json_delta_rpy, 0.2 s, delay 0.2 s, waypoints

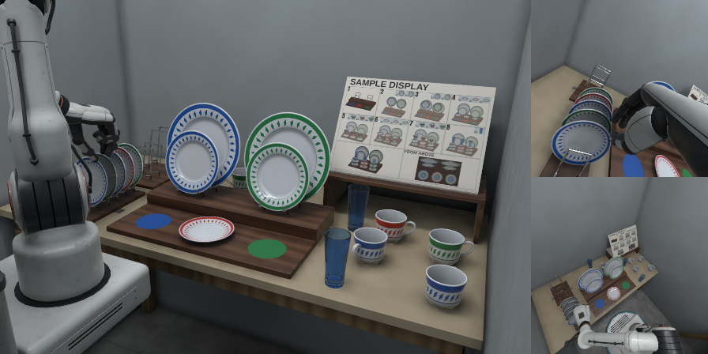R 488 306 957, 26 2 -96, 95 -21 25, 18, tips 21 47 177, 34 86 178, 9 87 178, -15 57 94, -31 56 85. Base. Camera -469 -672 1367, 85 40 -35, 43 -90 1

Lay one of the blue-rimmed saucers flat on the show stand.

{"arm": {"position": {"x": 4.8, "y": 51.6, "z": 2.1}, "rotation": {"roll": -5.3, "pitch": -6.8, "yaw": 10.0}, "thumb": {"thumb_x": 0.1, "thumb_y": -0.2, "thumb_z": 0.1}, "index": {"index_x": 0.0, "index_y": -0.3, "index_z": 0.2}, "ring": {"ring_x": -0.1, "ring_y": 0.0, "ring_z": 0.0}, "little": {"little_x": 0.3, "little_y": 0.0, "little_z": 0.2}}, "base": {"forward": -0.3, "left": -0.2, "turn_left": 0.0}}
